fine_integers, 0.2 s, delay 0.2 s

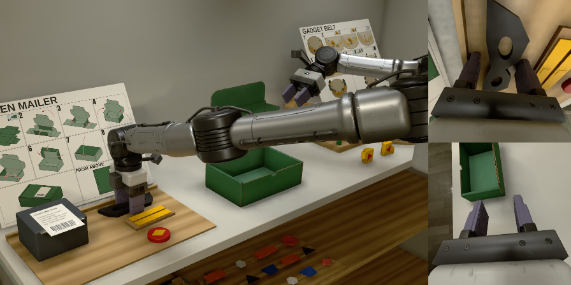R 642 -128 202, 0 83 -56, 100 -2 -3, 44. L 664 445 20, 0 0 -100, -100 -2 0, 58. Base. Camera -373 1031 673, 71 -59 -38, -63 -77 2
64197,-12783,20181,-16597,-15969,-8483,4398,66366,44469,1961,-22413,22005,44,5828,0,0,0

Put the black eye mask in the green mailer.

64198,-12788,20168,-16598,-15968,-8483,4398,66358,44530,1961,-22419,21992,41,1692,8,1,1
